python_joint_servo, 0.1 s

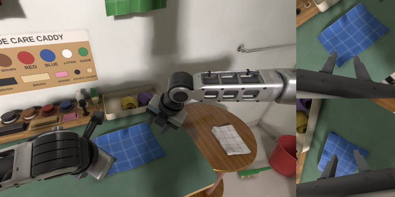R joints 88 41 -98 110 73 -66 -70, 463 -107 878, 27 19 -94, -57 -76 -31, 44. L joints 55 36 -73 134 38 -95 46, 375 73 880, 48 -14 -87, -59 -78 -20, 44. Torso joints 377. Base. Head -10 37. Camera 126 -15 1265, 79 -14 -60, -17 -99 0
right.servo_j([1.531, 0.723, -1.711, 1.921, 1.276, -1.153, -1.218])
right.gripper.move(0.044)
left.servo_j([0.968, 0.632, -1.275, 2.343, 0.661, -1.665, 0.796])
left.gripper.move(0.044)
torso.move(0.377)
base.move(0.000, 0.000, 0.000)
head.move(-0.173, 0.645)

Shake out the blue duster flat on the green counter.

right.servo_j([1.535, 0.672, -1.709, 1.819, 1.343, -1.158, -1.395])
left.servo_j([0.976, 0.509, -1.255, 2.250, 0.697, -1.762, 0.900])
head.move(-0.173, 0.643)
